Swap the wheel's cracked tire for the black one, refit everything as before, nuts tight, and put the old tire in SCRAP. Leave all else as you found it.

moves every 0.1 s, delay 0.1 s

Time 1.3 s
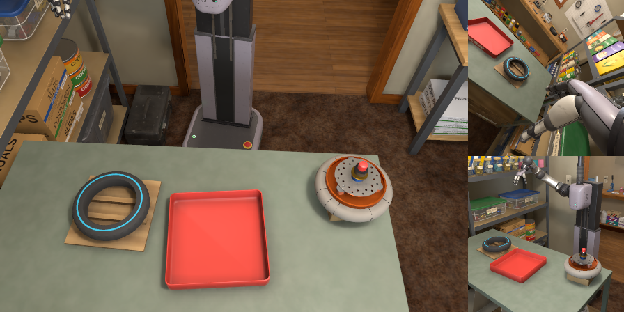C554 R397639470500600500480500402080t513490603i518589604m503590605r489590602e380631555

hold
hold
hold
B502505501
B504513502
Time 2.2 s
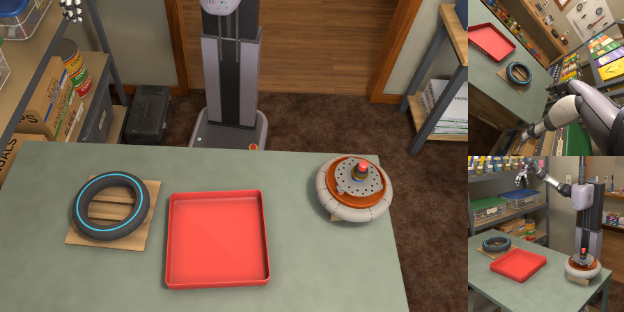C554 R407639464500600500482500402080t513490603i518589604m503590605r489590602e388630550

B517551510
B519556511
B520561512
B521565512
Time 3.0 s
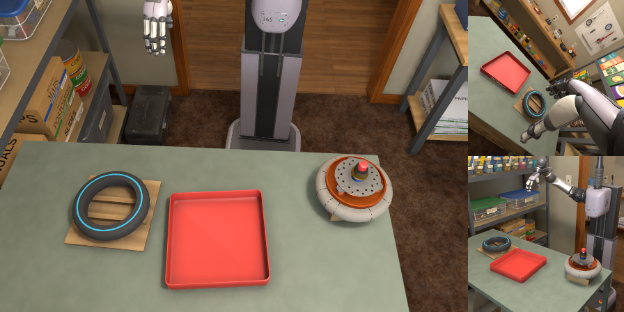C554 R462639433500600500488500401080t513490603i518589604m503590605r489590602e435631519

B521565513
B521563512
B520559511
B518553510
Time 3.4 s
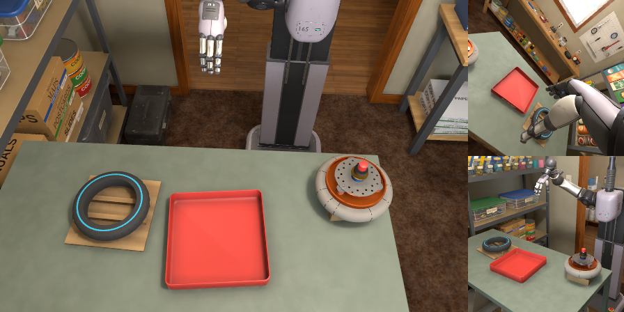C554 R493639418500600500492500400080t513490603i518589604m503590605r489590602e463631503

B515547509
B513540508
B511533507
B509525505
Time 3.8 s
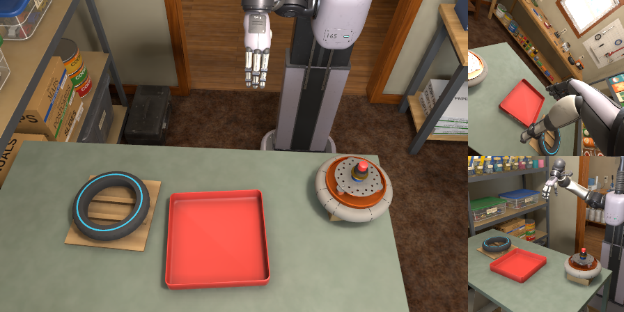C554 R515639409500600500495500400080t513490603i518589604m503590605r489590602e484631492

B506517503
B503508501
hold
hold
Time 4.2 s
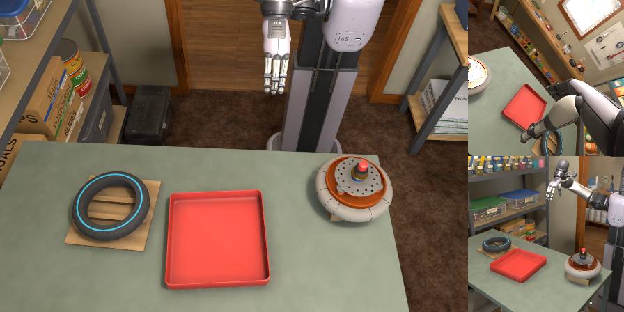C554 R522639405500600500495500400080t513490603i518589604m503590605r489590602e492631488

hold
Rr500497501
Ri501500500m501500500r500480499
Ri502500500r501451484
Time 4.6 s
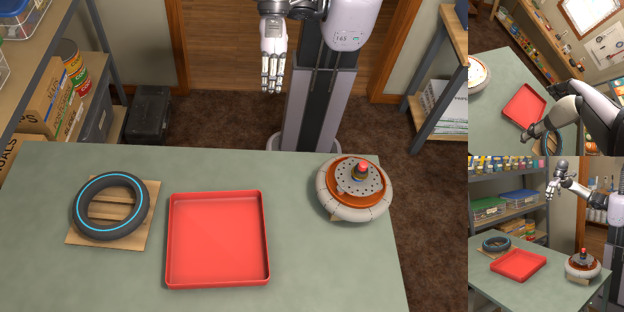C554 R521639406500600500495500400080t513490603i518589604m503590605r489588603e492631488

Rm502500500r502450462
Rr502469458
hold
hold
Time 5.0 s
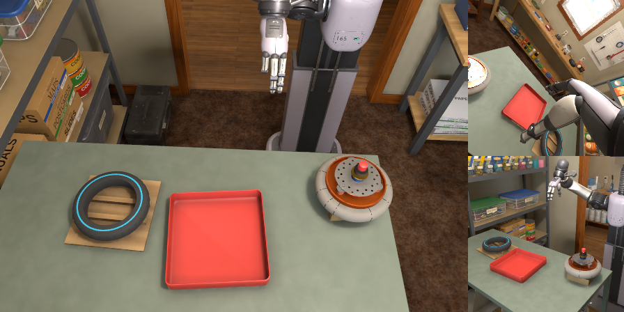C554 R521639406500600500495500400080t513490603i520589604m505590605r491534564e492631488

Rr500500495
R501504500t500505501i500492501m500494500
R501517501t500512501i500485501m500488500
R501534501t500512501i500487500m500488500r500500499
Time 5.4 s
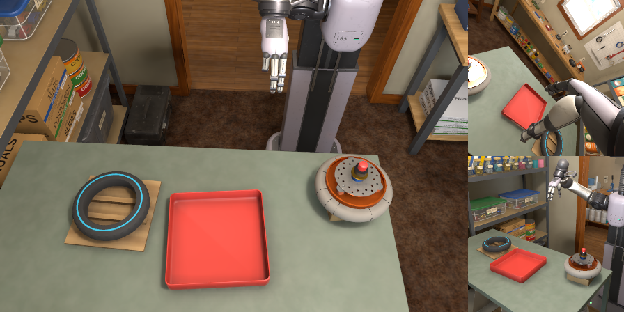C554 R521640406500600500495500400080t513492604i520584605m505586605r491534556e492631488

R501552501t500512500i500489500m500488500
R501561500t500512500i500488500m500488500
R502561500t500512500i500489500m500488500
R502552501t500510500i500495500m500493500
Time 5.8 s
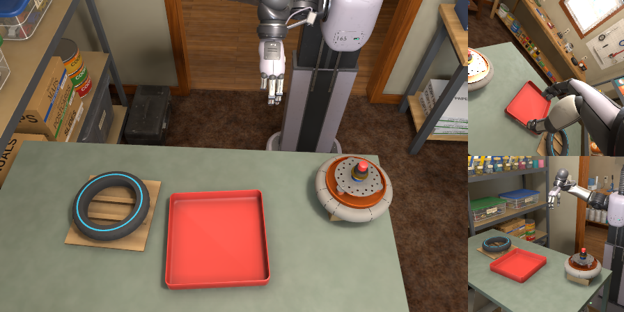C554 R521655406500600500495500400048t513508605i520567605m505570605r491534556e488637490

R502534501t500504500i500497500m500495500
Rt500503500m500496500
Rt500506499i500496499m500496499r500500499
Rt499500500i500499500m500499500r501500500
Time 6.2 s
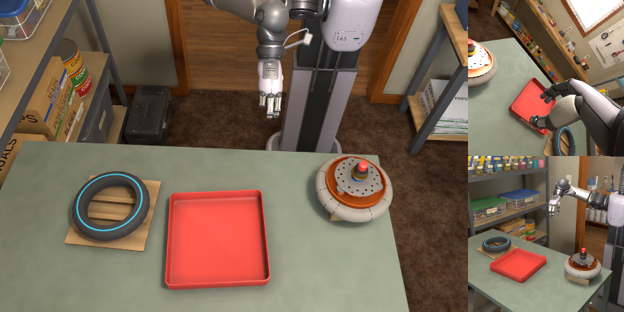C554 R521666406500600500495500400035t513515605i520562605m505563605r491534556e485642492

Rt500501500r501500500
Rt500499500r500500501
Rr499500500
hold
R503498500
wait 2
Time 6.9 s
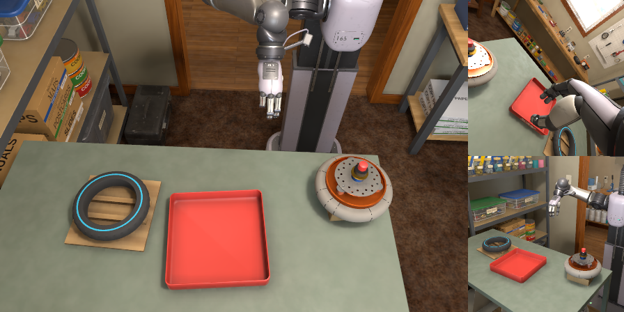C554 R521666406500600500495500400033t512517604i520562605m505562605r491534556e485642492

hold
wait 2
R502498499499500500500
R503496495496502500500
R504492488492503499500
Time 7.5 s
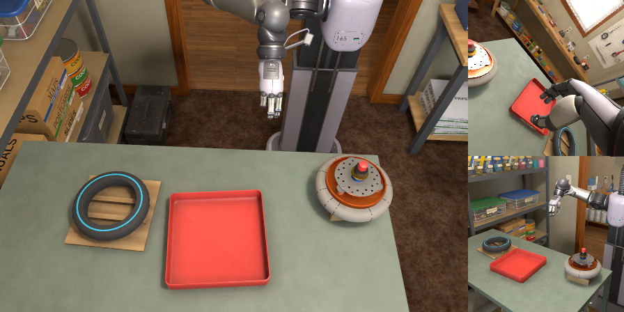C554 R522666406500600500495500400033t512517604i520562605m505562605r491534556e485642492

R506487481488505498500
R508481474483505497500
R512474468478506495500
R516467464474505493500
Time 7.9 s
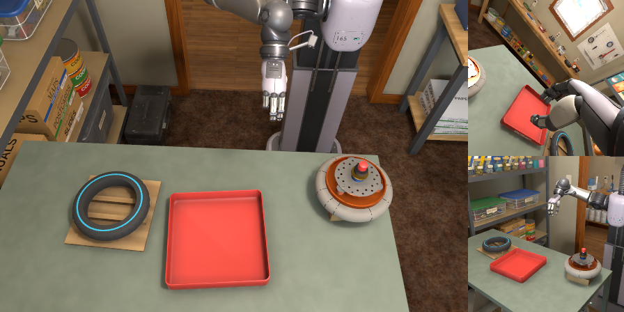C554 R523662399502599486490487401033t512517604i520562605m505562605r491534556e486641491

R522459461469503491500
R530451461466500489500
R539445464464495487500e509490489
R550441470464489485500e511488488
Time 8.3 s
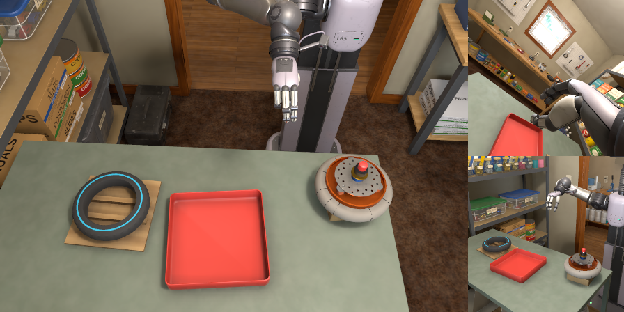C554 R530649386511589455484457411033t512517604i520562605m505562605r491534556e488639488

R556441476466485483500e513487487
R560444481471482481500e515486484
R564450487476479480500e518486482
R570458493482474481500e520485480
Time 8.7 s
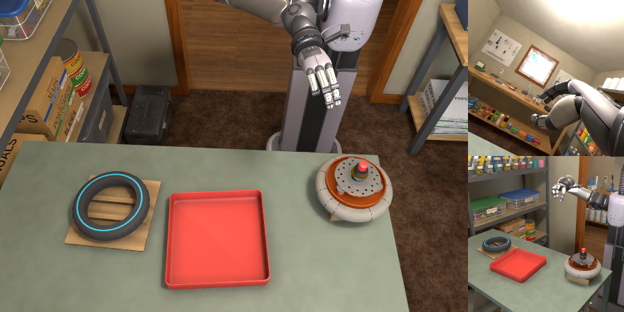C554 R548630377534564431485431429033t512517604i520562605m505562605r491534556e492635484

R575467501488470482500e523485480
R580478509495465485500e525485479
R582491517503463489500
R581505523511462495500e528486479
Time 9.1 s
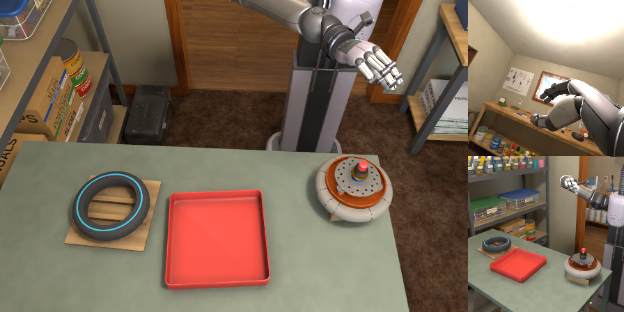C554 R572619377566545440493424435033t512517604i520562605m505562605r491534556e499629477

R576519527519463501500e530487479
R569533529527467507500e532487480
R559546529534472513500e533489481
R547555527539480519500e534490482
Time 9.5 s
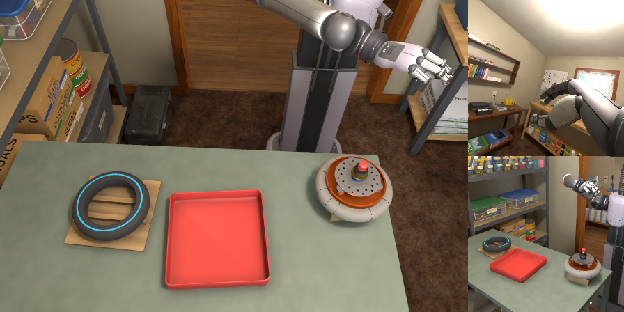C554 R596625386582554480522439424033t512517604i520562605m505562605r491534556e508625471

R534561523541489525500e535490483
R520563518542499529500e535491485
R508563513540508533500e536492486
R497559508537517535500e536494488
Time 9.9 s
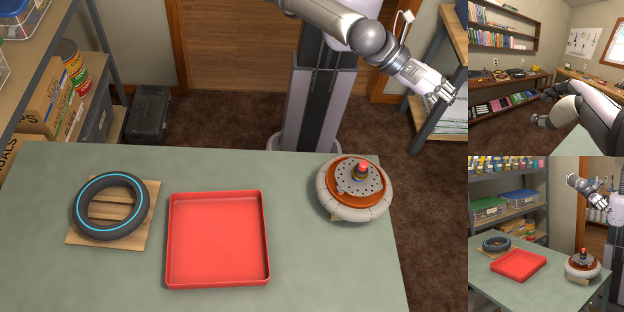C554 R606645395565573519543485411033t512517604i520562605m505562605r491534556e519622465

R487553502532525537500e535495489
R479545497526532537500e535496490
R474537494519536536500e533497491
R471528491512539535500e532498493
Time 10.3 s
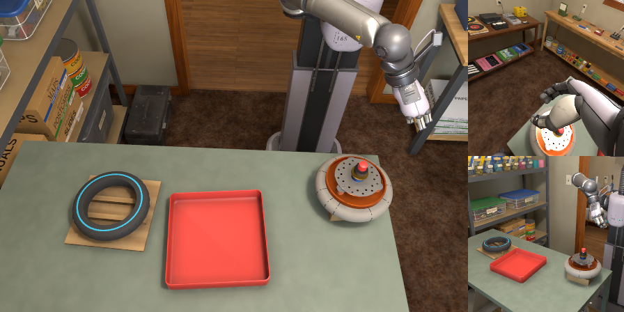C554 R602662396540585533515530406033t512517604i520562605m505562605r491534556e530620462

R469519489505541533500e530499494
R469510488500541530500e529500495
R471503489495539527500e526500496
R474497490491536524500e524501497
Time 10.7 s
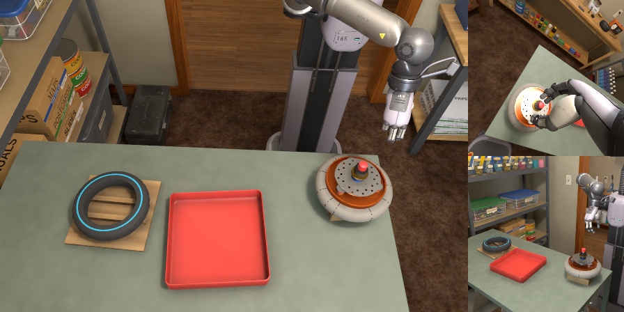C554 R591669392522594526463532413033t512517604i520562605m505562605r491534556e540620460

R477493491489533521500e521501498
R480491493488529518500e519501498
R486491494488524514500e516502498
R492495495490518509500
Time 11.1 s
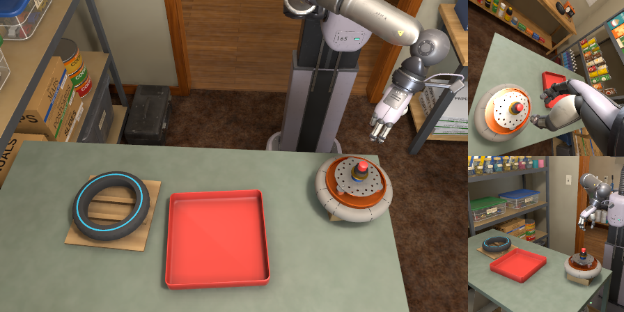C554 R583667388506599510430511430033t512517604i520562605m505562605r491534556e546620459

R497498496492513506500
R499499497495509503500
R501500498497505502500
hold
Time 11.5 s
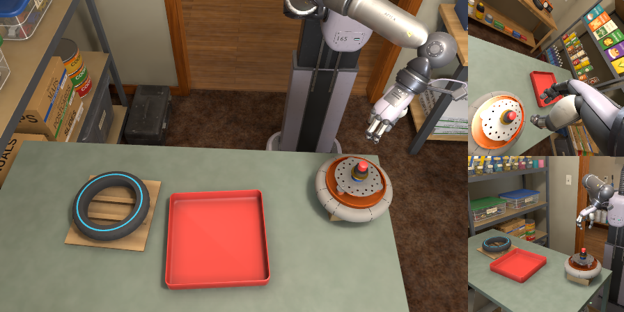C554 R581667386500600501420501441033t512517604i520562605m505562605r491534556e550621458

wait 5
R500499502
hold
hold
hold
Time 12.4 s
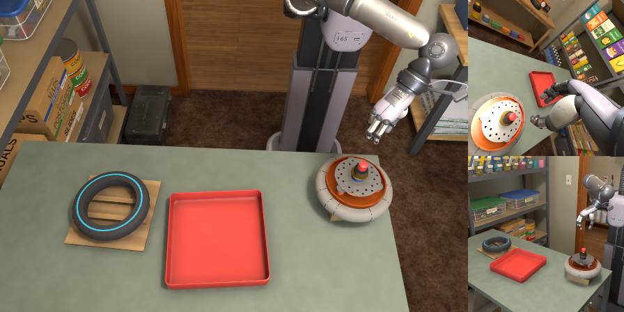C554 R581667386500600500419500441033t512517604i520562605m505562605r491534556e551621458

R501502501
R501516501
R501532501
R501542501e494511491
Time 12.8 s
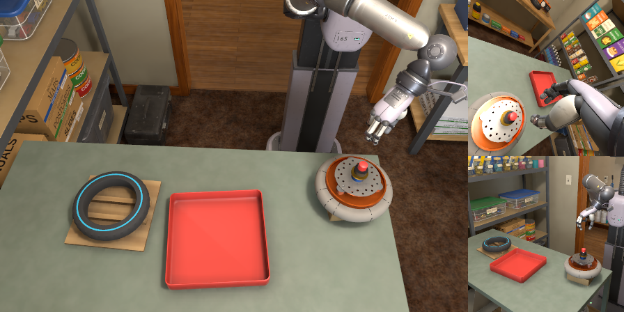C554 R582669386500600500419500441033t512517604i520562605m505562605r491534556e551621458

R500543501
R500534501
R500525501
R501515501
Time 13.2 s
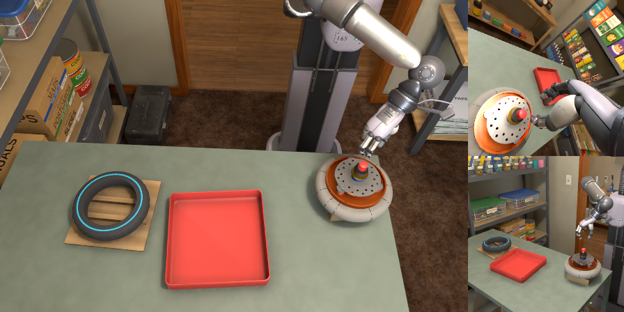C554 R581682386500600500419500441033t512517604i520562605m505562605r491534556e550624456

R501510501
hold
hold
hold
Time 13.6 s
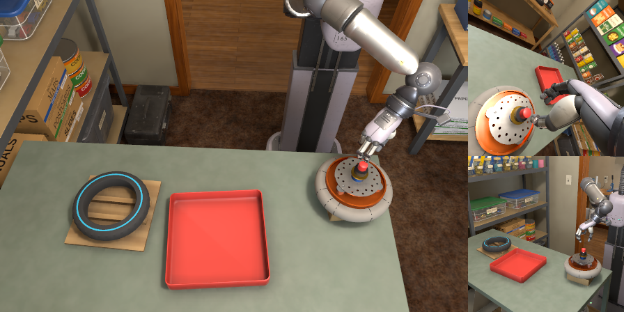C554 R582685386500600500419500441033t512517604i520562605m505562605r491534556e550625455

hold
R499514502
R498528503
R498539503499500499500e496513492
R498540503
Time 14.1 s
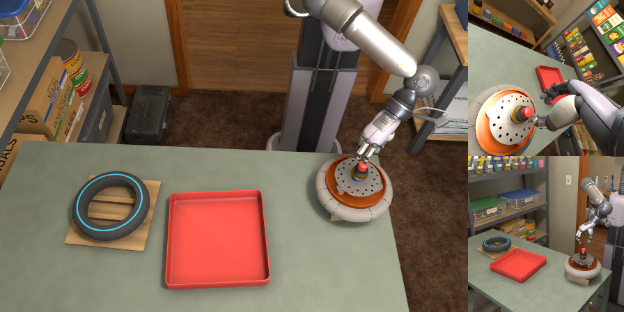C554 R581688387500600500419500441033t512517604i520562605m505562605r491534556e549626454

R499529502
R500516502500500500500
hold
Rt500504500i500496500m500496500
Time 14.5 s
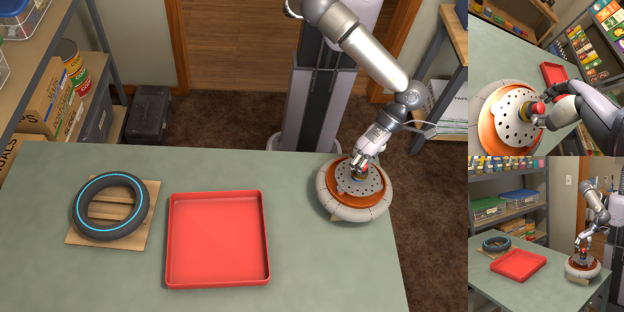C554 R581699387501600500419500441033t512517604i520562605m505562605r491534556e549630452

Rt500511500i500489500m500488500
Rt501508499i500496499m500496499
Rt500501500i500497500m500498500
Rt500502499i500498499m500498499
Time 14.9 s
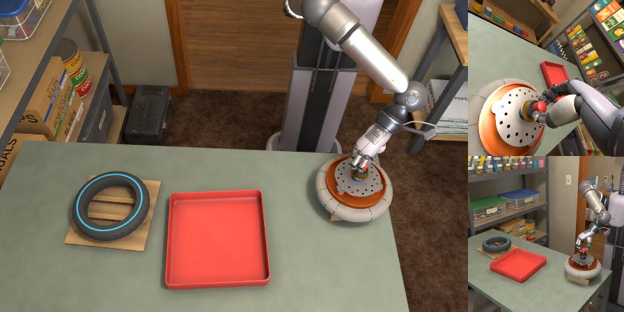C554 R581699387500600500419500441018t513523604i520554605m505555605r491534556e549630452

Rt501515496i499491498m499490497r500500498
Rt503527489i498485495m499485494
Rt504531486i498484494m499484493r500500497
hold
Rt504531485i498485494r500500498
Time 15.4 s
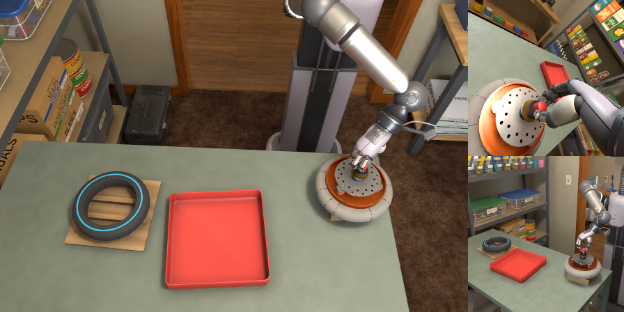C554 R581699387500600500419500441013t513526604i520551605m504552605r491534553e549630452

Ri497485494r500500498
Rr500500498
hold
Rm501485493r500501498
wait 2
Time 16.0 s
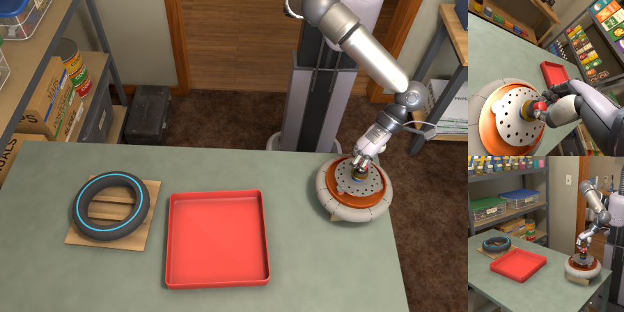C554 R581699387500600500419500441013t513526604i520552605m504552605r491534550e549630452

Rt503530485r500501498
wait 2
R501499500
R501498500t502529486m498485493r500501499
R501497500
hold
R500496501
